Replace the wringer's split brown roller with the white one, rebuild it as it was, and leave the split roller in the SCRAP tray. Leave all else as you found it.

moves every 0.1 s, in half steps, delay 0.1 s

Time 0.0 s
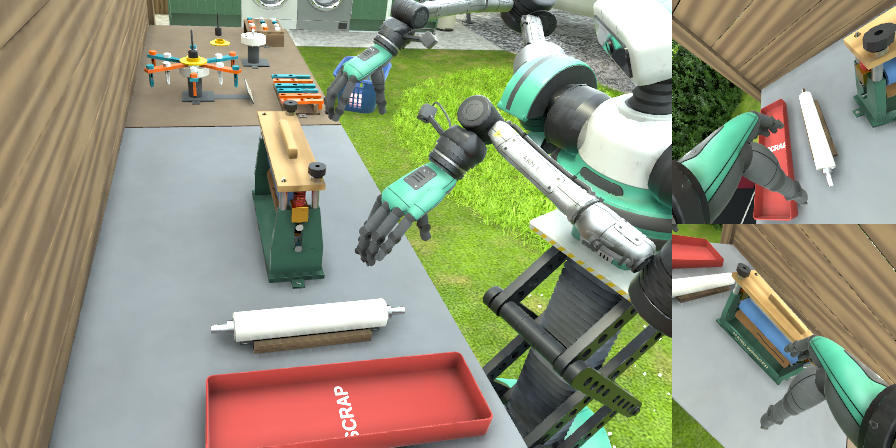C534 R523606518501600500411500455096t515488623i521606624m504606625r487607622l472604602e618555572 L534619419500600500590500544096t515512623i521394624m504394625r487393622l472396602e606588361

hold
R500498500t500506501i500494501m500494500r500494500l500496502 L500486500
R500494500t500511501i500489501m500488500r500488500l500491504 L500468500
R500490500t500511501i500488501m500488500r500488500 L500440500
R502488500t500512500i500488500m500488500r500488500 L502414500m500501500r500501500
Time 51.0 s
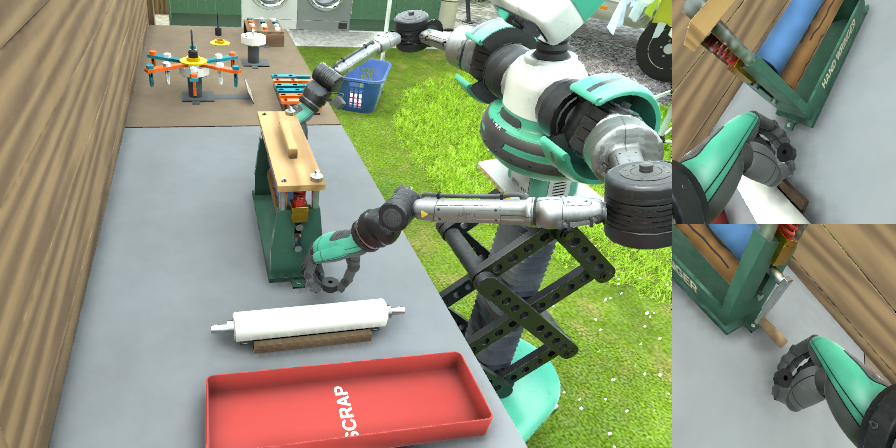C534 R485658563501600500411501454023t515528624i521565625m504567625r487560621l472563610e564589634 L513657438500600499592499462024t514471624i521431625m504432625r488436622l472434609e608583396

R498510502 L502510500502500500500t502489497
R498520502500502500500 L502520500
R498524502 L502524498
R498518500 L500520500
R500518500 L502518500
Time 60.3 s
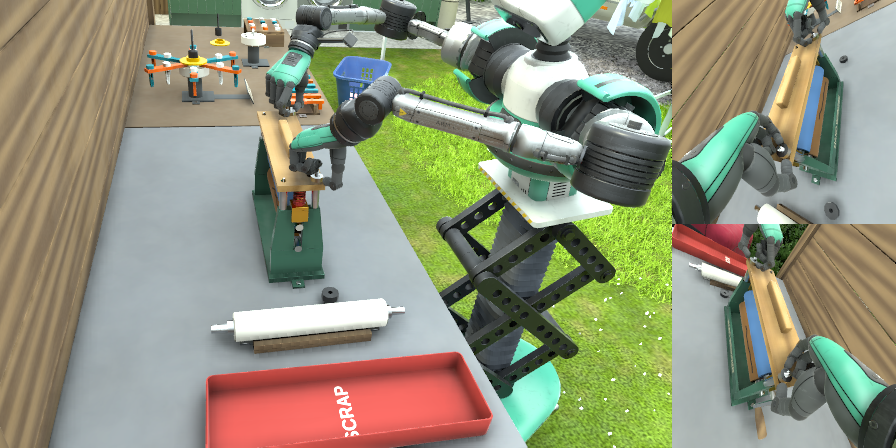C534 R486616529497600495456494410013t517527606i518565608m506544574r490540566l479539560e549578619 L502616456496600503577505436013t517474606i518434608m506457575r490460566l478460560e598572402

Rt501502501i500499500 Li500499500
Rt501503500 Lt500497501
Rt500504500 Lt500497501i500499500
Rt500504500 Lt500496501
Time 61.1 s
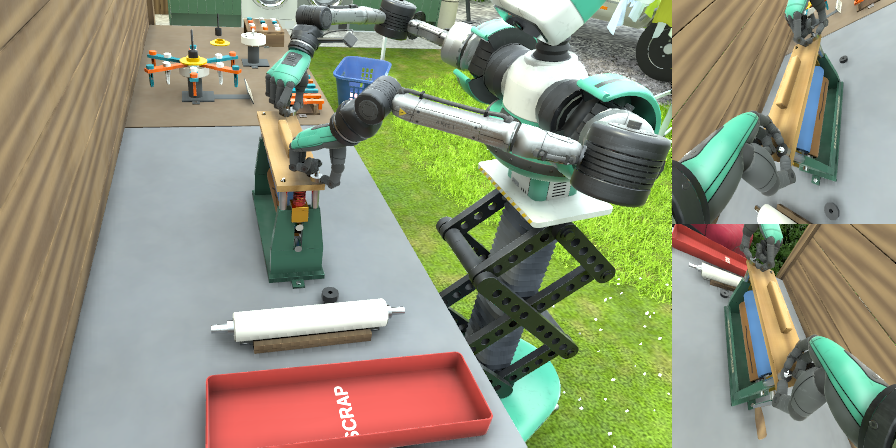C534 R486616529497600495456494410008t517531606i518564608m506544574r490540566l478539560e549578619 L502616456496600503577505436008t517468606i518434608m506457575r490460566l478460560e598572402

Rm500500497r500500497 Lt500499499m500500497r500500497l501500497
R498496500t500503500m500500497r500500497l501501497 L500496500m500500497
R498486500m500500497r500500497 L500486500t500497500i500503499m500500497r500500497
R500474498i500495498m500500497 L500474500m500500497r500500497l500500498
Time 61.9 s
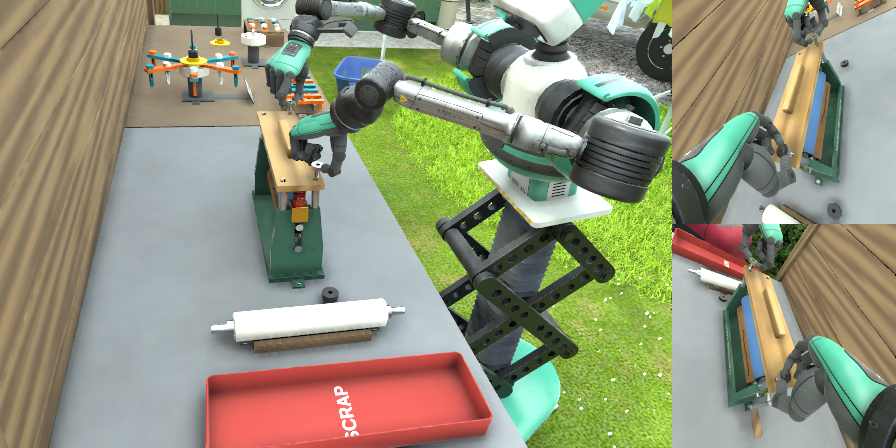C534 R486610528497600495456494410008t518531606i518563608m506544567r490540559l479540554e548577618 L502610456496600503577505436007t517469606i518436607m506457568r490460560l479460555e597570402

R524486542500504500500 L539488469500494500500r500499498l500499498e543500480
R539492567500508498500m500501499r499501499l500501499 L563494452500492500500i500503499m500499498l500499498e568514469
R550496584500510498500 L577498442500490500500e582524466
R549524581502512498500 L575524444500488498500r499498499
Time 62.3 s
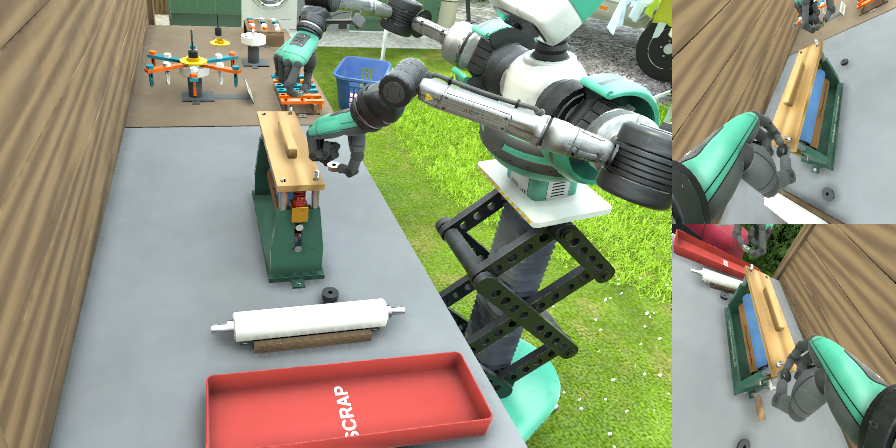C534 R491608538497600495453495412008t518531606i518563608m506544565r490542558l479541552e554577625 L511608449496600503580505440007t517468606i518436607m506456565r490459558l478459552e606570399

R540552565502514500500 L563550454500486498500
R526584542500514498500 L540584471498486498500
R514598519500512498500 L521600488498488498500
R507606506502512498500 L509606498498488498500
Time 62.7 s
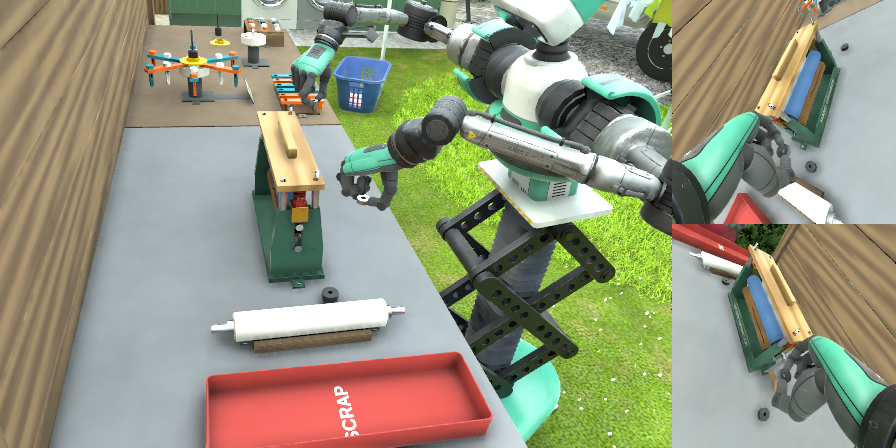C534 R498620551497600496444495417008t518531606i518563608m506545565r490542558l478541552e567583636 L523620441496600502585505448007t517468606i518436607m506456565r490458557l478458552e621578394

R506606501502512498500 L506606499500488498500
R507604504500512498500e505514503 L506604501500488500500e499514496
R507604504500510500500e504512503 L508604502500490500500
R505600503500510500500 L506600501498490500500
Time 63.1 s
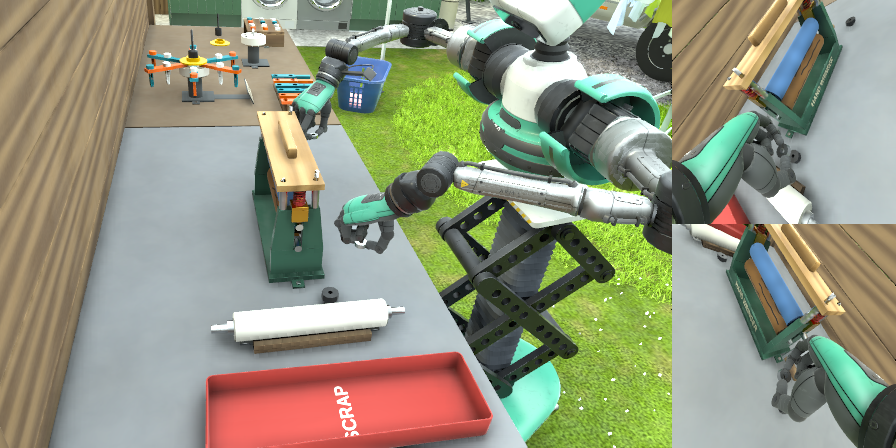C534 R499642551498600497437497422008t518531606i518563608m506545565r490542558l478541552e569587637 L524642441497600502589504455007t517468606i518436607m506456565r490458557l478458552e623583393

R506598501500510500500 L506598501498490500500
R504580501500510500500 L504580501500492500500
R504556501 L504558499500494500500
R502530500502504500500 L502530498
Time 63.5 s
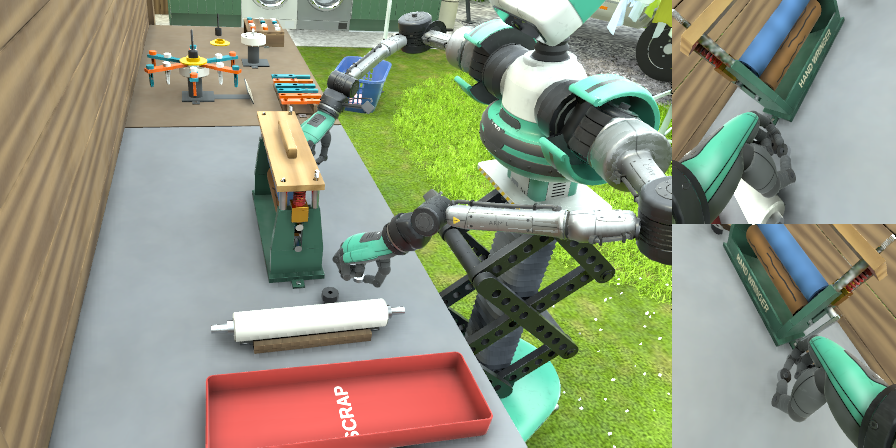C534 R500660552498600497432497426008t518531606i518563608m506545565r490542558l478541552e568590637 L525661441498600501592503461007t517468606i518436607m506456565r490458557l478458552e620586393

hold
L502502500500498500500
L500500500
hold
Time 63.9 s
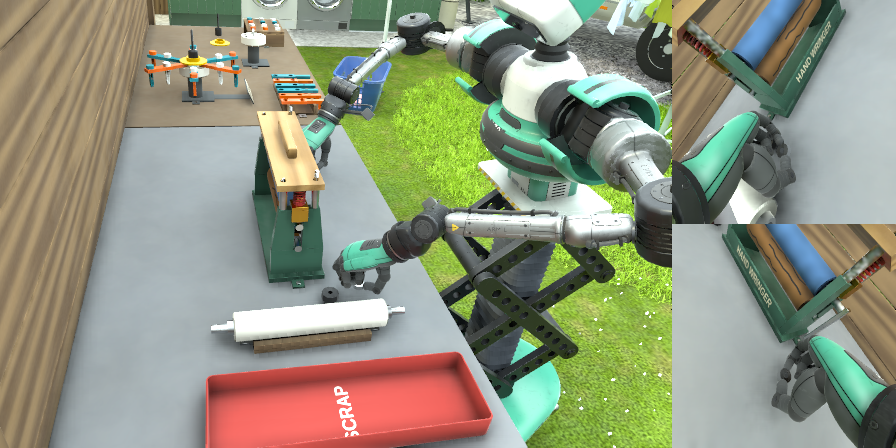C534 R501663552498600498432497427008t518531606i518563608m506545565r490542558l478541552e567591636 L525663441497600501592503462007t517468606i518436607m506456565r490458557l478458552e619587393

R500500500 L500498500
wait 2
R502510502498500502500 L502508500
R502520502 L502518500
R502524502 L502522500
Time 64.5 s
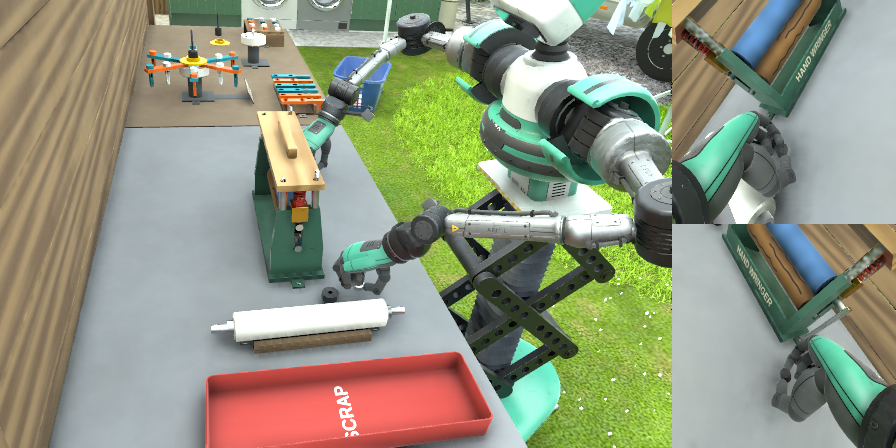C534 R501665552497600497432496427008t518531606i518563608m506545565r490542558l478541552e567591636 L525664441497600501593503462007t517468606i518436607m506456565r490458557l478458552e619587393

R498520500 L502520500
R500518500t499503498 L502516498
R500514500t499503499i501497499 L500514498i500503500
R500508500t499501500i500499500 L500508500t500499500i500501500
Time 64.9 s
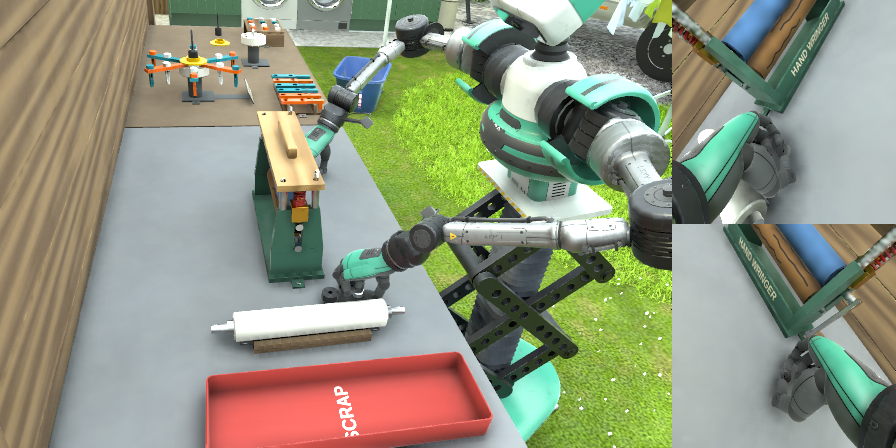C534 R501669552497600497432496427008t518531606i518563608m506545565r490542558l478541552e566593636 L526668441497600501593503462007t517468606i518436607m506456565r490458557l478458552e618588393

Rt500499500i500501500 Lt500501500i500499500
Rt501498500 Lt500502500i500498499
Rt501497500i500502500 L500500500t500502500i500498499
Rt500497501i499503500 Lt500503501i500497500
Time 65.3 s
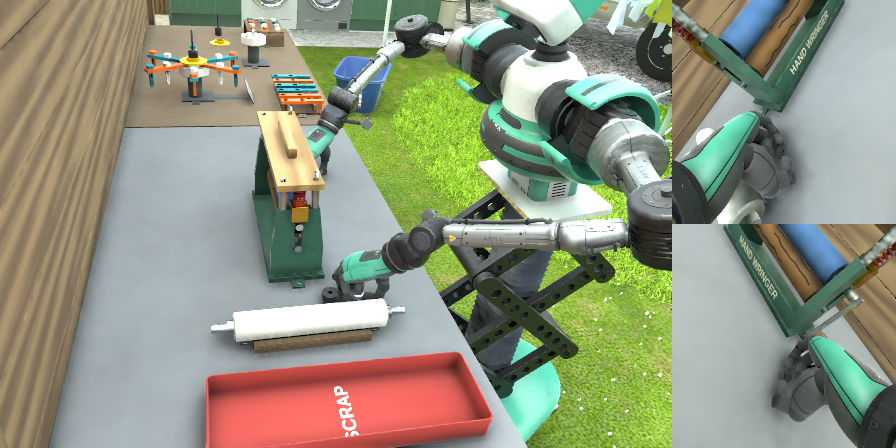C534 R501669552497600497432496427010t518530606i518564608m506545565r490542558l478541552e566593635 L526669441497600501593503462010t517470606i518434607m506456565r490458557l478458552e618588393

Rt499494502i499507500m500500502r500500501l500499501 Lt499506501i499495500m500500502r500501502l500501501
Rt499492502i499508500m500499505r500499504 Li499496500m500501505r500502503
Rt499492501i500505499m500500506l501498505 Lt500506501m500501507r501503504l501502503
R502502502t499493500i500501500m500500506l501499505 Lt500504500m500500506r501502504l501502504
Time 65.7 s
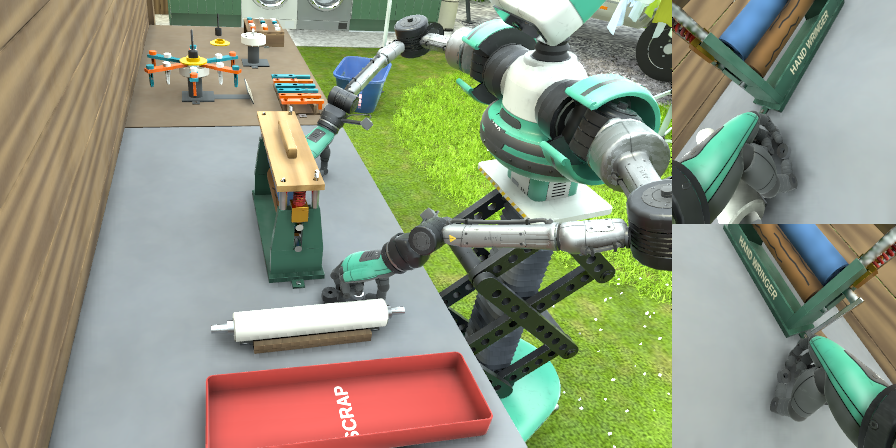C534 R501669552497600497432496427018t517525607i517571608m506544568r490541560l478540553e566593635 L526669441497600501593503462017t516475607i517430607m506456568r490459559l478459553e618588393

R502500502i500499500m500500505r500500502 L500498500m500500505l501502503
R502488502r500500502l500500503 L500484500r500500502l501501503
R500470500r500500502 L500468500r500500502l500500502
R500446498t500502500r500500502 L502448500t500499500l500500502
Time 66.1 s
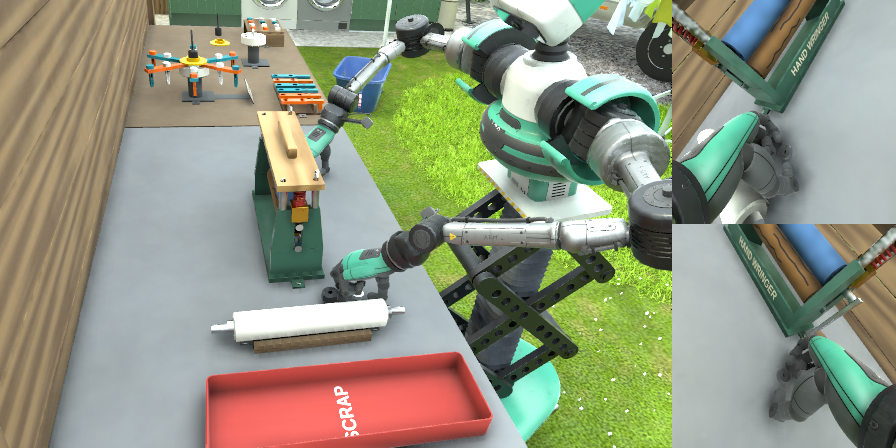C534 R501668552498600497432496427023t516519606i517571608m506544574r490541563l479539558e566593636 L525667441498600501593503462020t517478607i517429607m506457574r491461563l479462557e618588393

R500436498t500504500r500500502 L502438500r500500502
R500442500 L500442500l500500501
R500458500 L500458500500502500500t500499500r499499501l500499501
R500478500r500499501 L500478500
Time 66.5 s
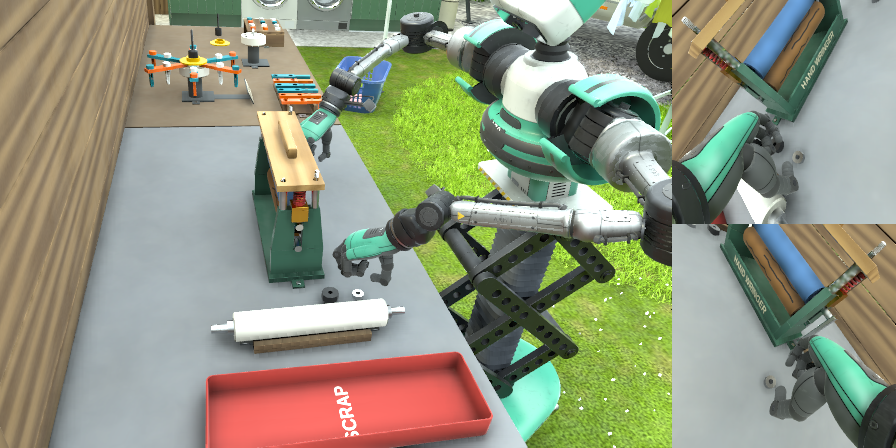C534 R501656552497600497432496427020t516523606i517571608m506544574r490541565l478539559e569591637 L526656441497600501592503462019t517477607i517429607m506457574r491461565l479462559e622587393

Lr500499501
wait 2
Lt500500501i500499503m500500501
Lt501505509i499492511m500499512r500501505l500501501
Lt502518516i501479517m498486535r499499525l502503513
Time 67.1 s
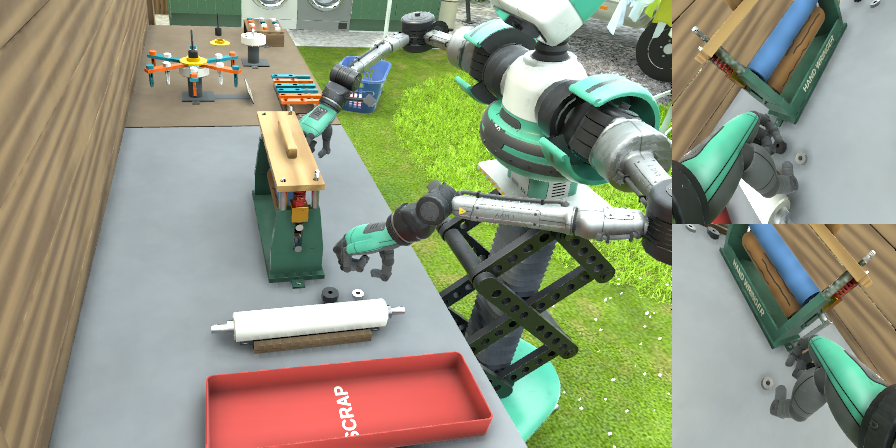C534 R501655552497600497432496427019t516523606i517571608m506544574r490540566l478539559e569590638 L526654441497600501592503461019t517477607i517429608m506457574r490460566l479461559e622586393

Lt499529516i502473514m498463547r496474550l499491538
Lt500529508i504477506m498442538r495439549l494459547
Lt498519501i504489501m500456518r497439530l491438531
Lt498509498i503493499m500470503r501462507l494444507
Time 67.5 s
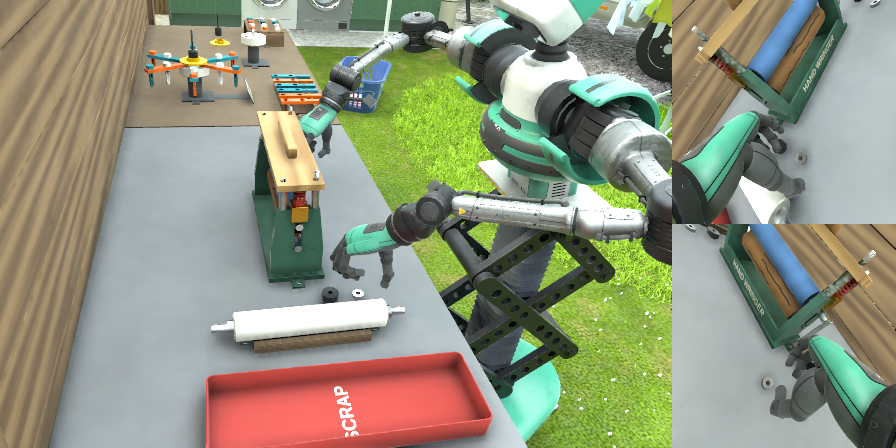C534 R501655552497600497432496427019t516523606i517571608m506544574r490540566l478539559e569590638 L526654441497600501592503461076t517504625i518401625m504425622r487439615l478454597e622586393

Lm500488499r502485498l499471495
Lr501492499l500489495
Rt501499501i500501502m500500501 Ll500496498
Rt501495508i499508510m499500512r500499505l501499502 Lm500499500
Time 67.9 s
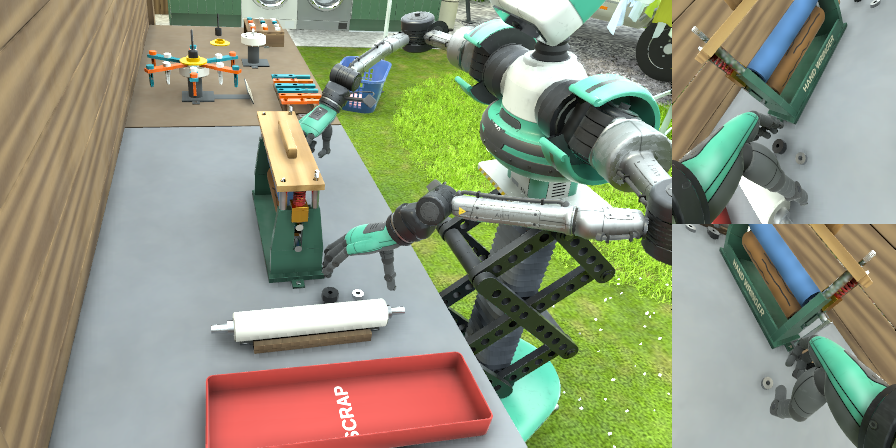C534 R501655552497600497432496427019t516523606i517571608m506544574r490540566l478539559e569590638 L526654441497600501592503461096t515512623i521394624m504395625r488397622l472398604e622586393

Rt502482516i501521517m498509532r500501525l501497515
Rt499471516i502527514m498537547r498527550l499510538
Rt500471509i504522507m498560539r497554551l494542547
Rt498481501i504511501m499554520r497564530l492563530
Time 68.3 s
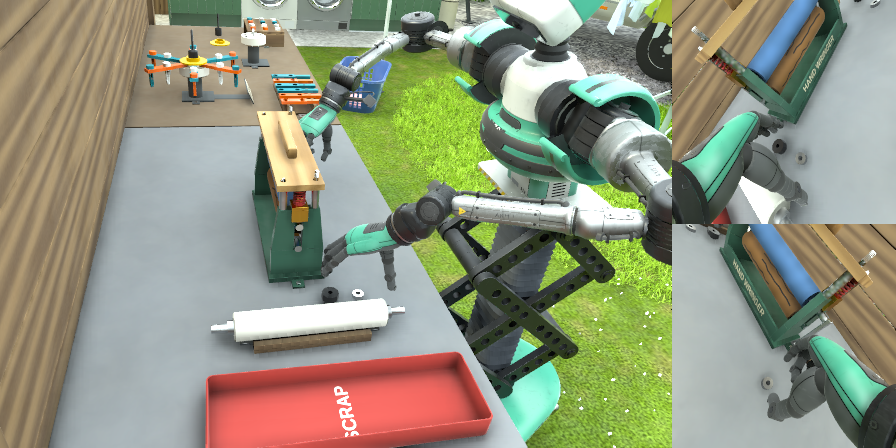C534 R501655552497600497432496427049t518507622i517591624m505552606r490541592l480536576e569590638 L526654441497600501592503461096t515513623i521394624m504394625r487393622l472396603e622586393

Rt498491499i503507499m500527503r500538509l494553507
Rt498497499m501510499r501519498l499527495
Rr501508498l500510495
Rr500507498l500505498
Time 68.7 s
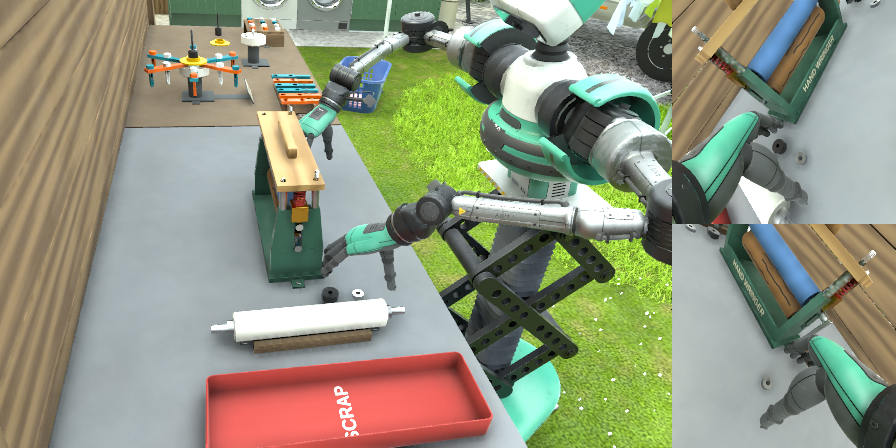C534 R501655552497600497432496427096t515488623i521604625m504603625r487600623l472598605e569590638 L526654441497600501592503461096t515513623i521394624m504394625r487393622l472396602e622586393

R501490496498500498500t500507501i500494501m500493500r500497499l500495503 L499488506502498500500t500495501i500505501m500506500r500505500l500504502
R504472489496504497500t500513501i500488501m500488500r500489500l500494503 L500472512504494499500t500489501i500511501m500511500r500511500l501508504
R506448479495510497500t500515501m500488500r500488500e498486500 L498448522506490499500t500487501i500512501m500512500r500512500l501508504
R510424469491514494500t500513500i500494499m500488500r500488500l500494503e495480497 L498426532511486498500t500486500i500512500m500512500r500512500
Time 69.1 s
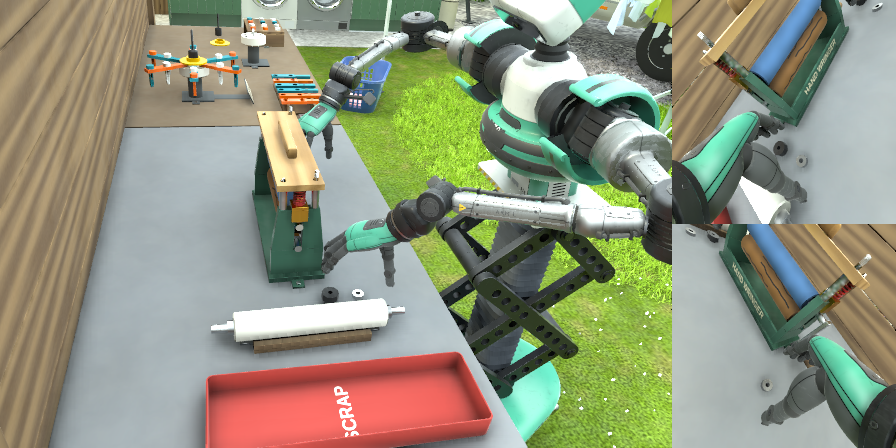C534 R501652551498600496431496428090t515494624i521598627m504599625r488600622l472598606e569590637 L525652442497600502593503463093t515508624i521400625m504399625r488398622l472400604e623586393

R512408462489518492500t500512500i500493499m500488500r500488500l500491503e489478494 L496406540513482498500t500487500i500512500m500512500r500512500l500507503
R513402458489520492500t500514500i500490500m500488500r500488500l500486502e487478493 L495400544513480497500t500487500i500512500m500512500r500512500l500510503
R513400458489520492500t500513500i500489500m500488500r500488500l500485501 L495398546513480497500t500486500i500512500m500512500r500512500l500511502
R513398458489518492500t500511500i500489500m500488500r500488500l500488500 L495400544515480497500t500488500i500512500m500512500r500512500l500511501
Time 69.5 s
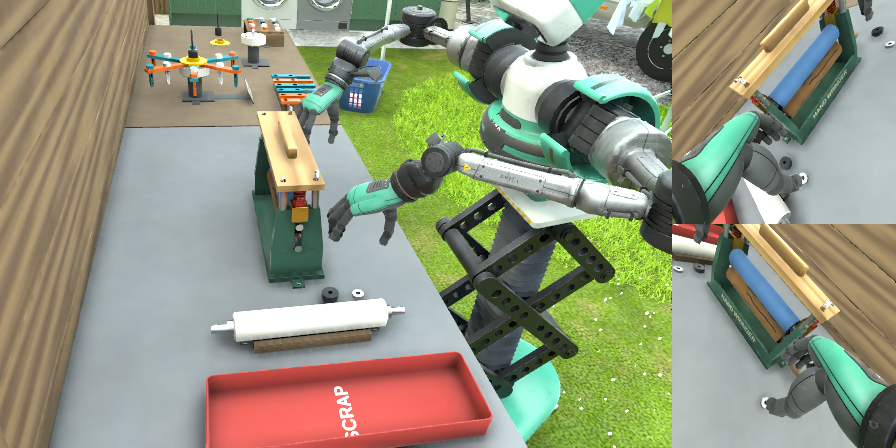C534 R503635543502599490422495437060t515510624i521587626m504584625r488585622l472587609e567586636 L525634450498599510597505475061t515491624i521415625m504414625r488414622l472409609e621582393

R511400457487518491500t500502500i500489500m500495500r500495500l500495500 L493400544515480497500t500499500i500501500m500501500r500506500l500508500
R505400454487520493500t500502500i500495500m500495500r500495500l500497500 L487400544515480497500t500495500i500503500m500501500r500506500l500508500
R494410448487522491500t500498500i500499500m500499500e462462466 L474408548515478497500t500499500i500503500m500504500l500502500e456454518
R478420436486524491500t500504499i500499499m500497499e451456451 L455420552517476497500t500497500m500505500l500503500e441448527
